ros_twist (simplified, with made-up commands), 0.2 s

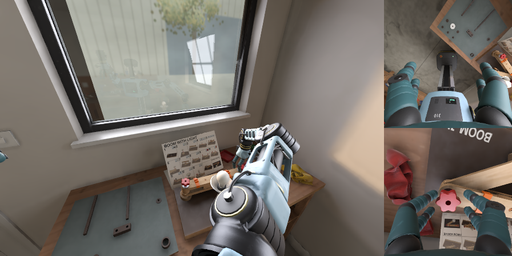R 101 -770 961, 0 0 -100, 49 87 0, 46, tips 19 -26 131, 19 36 131, -19 40 132, -19 -35 131. L 447 -21 1402, 0 0 -100, 0 -100 0, 112, tips 19 66 131, 19 -66 131, -19 -66 131, -19 66 131. Base. Camera 94 -86 1524, 41 -80 -44, -89 -46 0

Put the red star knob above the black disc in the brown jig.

right_twist: {linear: {x: 0.000, y: 0.001, z: -0.013}, angular: {x: 0.00, y: 0.00, z: 0.00}}
right_gripper: {position: 0.037}
right_thumb: {thumb_x: 0.000, thumb_y: 0.015, thumb_z: 0.000}
right_index: {index_x: 0.000, index_y: -0.013, index_z: 0.000}
right_middle: {middle_x: 0.000, middle_y: -0.010, middle_z: 0.000}
right_ring: {ring_x: 0.000, ring_y: 0.014, ring_z: 0.000}
left_twist: {linear: {x: 0.000, y: 0.000, z: 0.000}, angular: {x: 0.00, y: 0.00, z: 0.00}}
left_gripper: {position: 0.112}
left_thumb: {thumb_x: 0.000, thumb_y: 0.000, thumb_z: 0.000}
left_index: {index_x: 0.000, index_y: 0.000, index_z: 0.000}
left_middle: {middle_x: 0.000, middle_y: 0.000, middle_z: 0.000}
left_ring: {ring_x: 0.000, ring_y: 0.000, ring_z: 0.000}
cmd_vel: {linear: {x: 0.000, y: 0.000}, angular: {z: 0.00}}
